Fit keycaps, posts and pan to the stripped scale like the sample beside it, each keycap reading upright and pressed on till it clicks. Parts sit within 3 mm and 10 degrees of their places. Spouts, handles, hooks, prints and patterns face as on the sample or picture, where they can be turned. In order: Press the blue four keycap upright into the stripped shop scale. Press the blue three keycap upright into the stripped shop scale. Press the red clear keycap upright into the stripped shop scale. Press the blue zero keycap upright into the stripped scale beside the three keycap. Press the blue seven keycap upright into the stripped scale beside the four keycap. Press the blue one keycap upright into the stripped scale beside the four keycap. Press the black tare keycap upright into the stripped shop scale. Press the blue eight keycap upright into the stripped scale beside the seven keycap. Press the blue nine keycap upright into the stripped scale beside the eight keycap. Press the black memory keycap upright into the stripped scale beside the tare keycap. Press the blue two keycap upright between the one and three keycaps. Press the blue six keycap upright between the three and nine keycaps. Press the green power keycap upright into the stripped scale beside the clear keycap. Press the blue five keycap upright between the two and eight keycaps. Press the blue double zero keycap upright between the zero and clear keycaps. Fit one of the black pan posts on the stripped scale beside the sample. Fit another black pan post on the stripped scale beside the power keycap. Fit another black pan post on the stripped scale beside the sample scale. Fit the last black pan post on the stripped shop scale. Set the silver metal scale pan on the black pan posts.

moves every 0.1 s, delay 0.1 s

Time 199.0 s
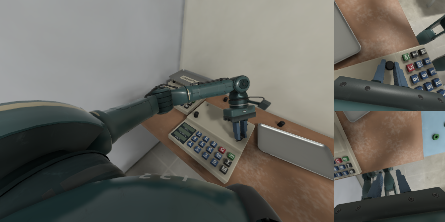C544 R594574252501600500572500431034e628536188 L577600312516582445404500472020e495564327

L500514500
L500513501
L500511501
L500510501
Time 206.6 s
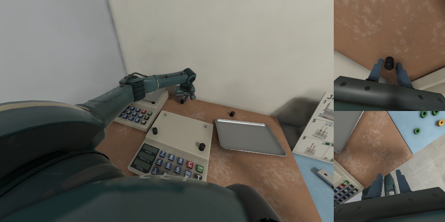C544 R594575252501600500572500431034e628536188 L527619397496596526401500484034e469559338

L500500500500500500475
hold
hold
hold
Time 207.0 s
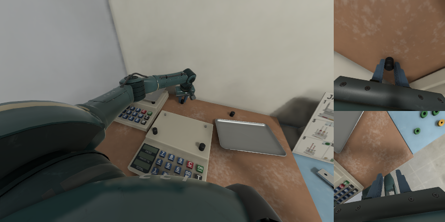C544 R594575252501600500572500431034e628536188 L527620397496596526401500484021e469559338

hold
hold
L499493498
L497486495500502500500e489491504
L489479486499506500500
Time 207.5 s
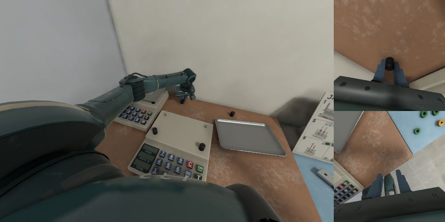C544 R594575252500600500572500431034e628536187 L526617396496596526401500485020e467557339

L482474475499511500500
L477472467499514500500
L474472463499516500500
L472473461499517500500e451487496
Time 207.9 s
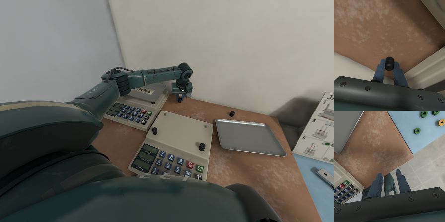C544 R594575252500600500572500431034e628536187 L519607385501597526400500502020e446553340

L472475460499517500500
L472478461499517500500
L474482464500516500500
L481490473500512500500
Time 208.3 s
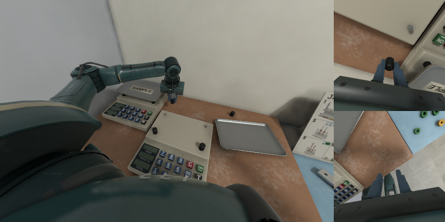C544 R594574252500600500572500431034e628536188 L505595366508596525405500530020e427548335

L489497483500508500500
L495500492
hold
hold
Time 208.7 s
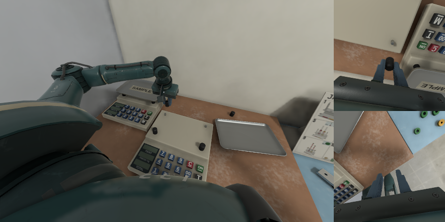C544 R594574252500600500572500431034e628536188 L502595361510596524407500537020e422547333

hold
hold
L498503491
L495506483
L494506483
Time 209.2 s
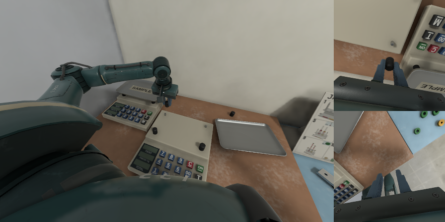C544 R594574252500600500572500431034e628536188 L501596358510596524407500537020e421548332

L496506485
L497507489499500501500
L497506493
L499505497
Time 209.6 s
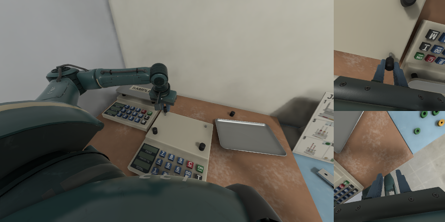C544 R594574252500600500572500431034e628536188 L499599353509597524407500537020e419548332

L500505499
L500506500
L500507500
L500505500
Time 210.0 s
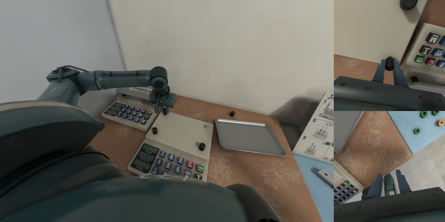C544 R594574252501600500572500431034e628536188 L499601352509597524407500537020e419549331

hold
hold
L500507500
L500513500
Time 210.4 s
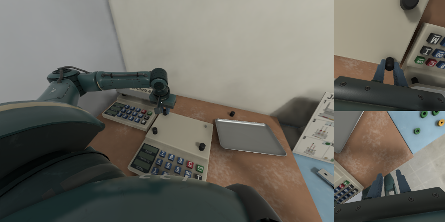C544 R594574252501600500572500431034e628536188 L499602352509597524407500537020e419550331

L499513500500500500500e500499500
L499511500e500498500
L499510500e499503499
Le500505499
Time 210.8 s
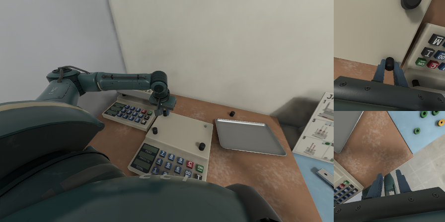C544 R594575252501600500572500431034e628537188 L499604353510596525407500537020e419550332

L500505500
L500501500
L500500500
hold
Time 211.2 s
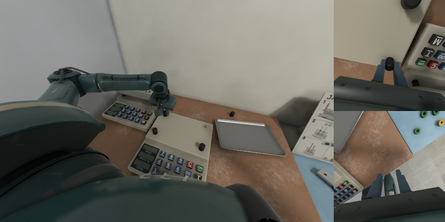C544 R594575252500600500572500431034e628536187 L499604352509597524407500537020e419550331

hold
hold
L500500500500500500513
hold
hold
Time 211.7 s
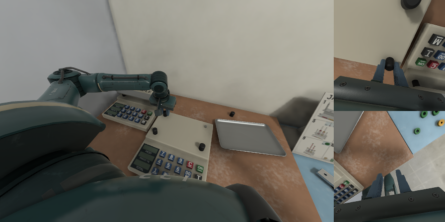C544 R594575252501600500572500431034e628536187 L499604352509597524407500537031e419550331

hold
L500497500
L500491500
L502481500500499499500
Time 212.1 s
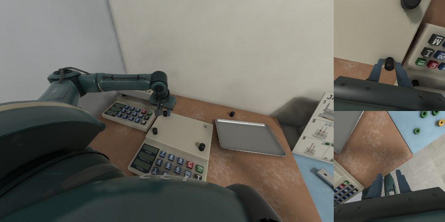C544 R594575252501600500572500431034e628536187 L499603352509597524407500537033e419550331

L505471501499498498500
L517473503498491495500
L536487506496480489500
L549499508493473485500e531507513
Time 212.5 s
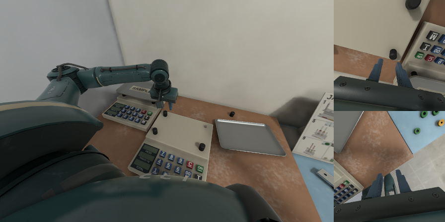C544 R594575252501600500572500431034e629536188 L505593353513596523404507527033e425548334

L553504508492470483500e535507512
L553504508491470483500
L553505508490471483500
L553507508489471483500
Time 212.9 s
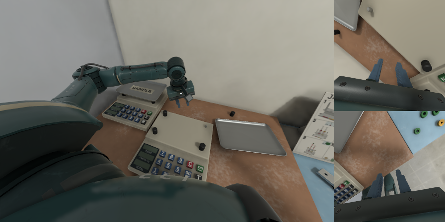C544 R594574252501600500572500431034e628536188 L528593357528594520407532481033e440552339

L553508508488471484500
L553508509487472484500
L554508509485473484500
L553509508484473484500
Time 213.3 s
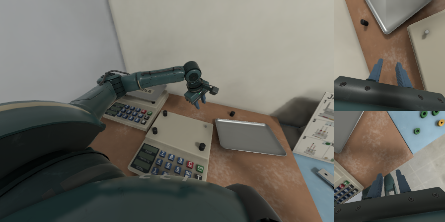C544 R594574252501600500572500431034e628536188 L552597360543589517435543438033e456560339

L553509508484473484500
L552510509483474485500e539513490
L553510509481474485500e541510488
L553512509480475485500
